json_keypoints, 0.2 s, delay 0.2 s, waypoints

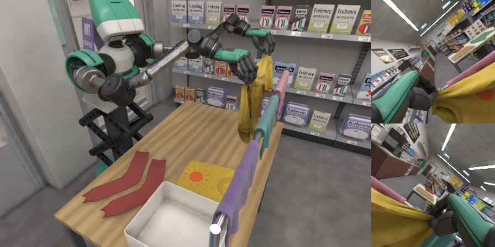R 779 -133 381, 51 1 -86, 86 0 51, 2, tips 15 40 123, 21 57 125, 5 57 125, -12 53 122, -27 54 109. L 778 217 380, 49 0 -87, -87 1 -49, 0, tips 13 -48 120, 20 -56 125, 4 -55 124, -13 -51 122, -28 -52 109. Base. Camera 919 -850 666, -39 74 -55, 89 46 -2
{"right": {"points": [718.3, -133.4, 484.8, 769.4, -132.7, 375.6, 788.7, -132.8, 387.0], "thumb": [15.4, 39.7, 122.7], "index": [20.8, 56.8, 125.1], "middle": [4.5, 57.3, 124.6], "ring": [-12.2, 52.6, 121.8], "little": [-27.2, 54.0, 109.3]}, "left": {"points": [719.6, 217.4, 484.3, 769.6, 217.3, 374.8, 787.1, 217.2, 384.6], "thumb": [13.2, -48.3, 120.3], "index": [20.3, -56.0, 125.3], "middle": [4.1, -54.7, 124.2], "ring": [-12.5, -50.7, 121.7], "little": [-28.0, -52.3, 109.3]}, "base": [0.0, 0.0, 0.000]}

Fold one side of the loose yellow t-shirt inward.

{"right": {"points": [709.9, -137.6, 435.1, 761.5, -137.3, 326.3, 778.8, -137.4, 336.3], "thumb": [15.6, 45.1, 120.5], "index": [20.4, 50.7, 123.0], "middle": [4.5, 55.5, 123.8], "ring": [-12.2, 53.4, 121.8], "little": [-27.0, 54.0, 109.3]}, "left": {"points": [711.2, 212.3, 434.6, 760.7, 212.7, 324.8, 778.2, 212.6, 334.5], "thumb": [18.7, -67.6, 110.1], "index": [19.6, -38.2, 117.4], "middle": [4.6, -48.3, 121.1], "ring": [-12.4, -51.4, 121.7], "little": [-27.9, -52.3, 109.3]}}
